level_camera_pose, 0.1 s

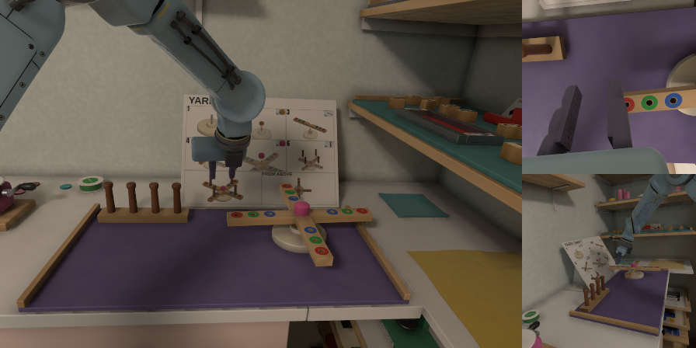R -54 270 668, -9 91 41, 98 0 22, 29. Camera 418, 2 38 93, 100 -5 0
R487568417491591541598500522029

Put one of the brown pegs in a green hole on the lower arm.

R474568419491584553598499517029
